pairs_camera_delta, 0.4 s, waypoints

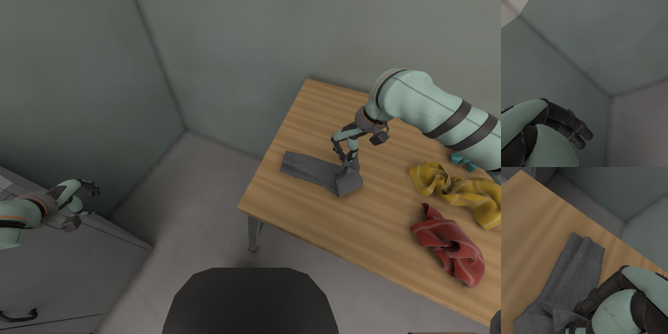R 259 -23 513, 33 75 57, -65 -26 71, 0, tips 13 29 106, 18 41 105, 5 42 105. L -394 87 474, -2 47 88, 23 86 -46, 34, tips 13 -16 104, 18 -63 105, 3 -62 105. Base. Head 0 48. Camera 535, 0 -55 -83

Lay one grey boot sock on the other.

R: position x=-38 y=+1 z=+51 rotation rx=-5.8 ry=-0.3 rz=-15.0 thumb thumb_x=+4 thumb_y=+33 thumb_z=-15 index index_x=-3 index_y=-19 index_z=-10 middle middle_x=-1 middle_y=-8 middle_z=-4 | L: position x=+0 y=+0 z=+0 rotation rx=+0.0 ry=+0.1 rz=+0.0 thumb thumb_x=+0 thumb_y=+0 thumb_z=+0 index index_x=+0 index_y=+0 index_z=+0 middle middle_x=+0 middle_y=-1 middle_z=+0 | base forward=+0 left=+0 turn_left=+0.0 | head pan=-0.1 tilt=+0.0
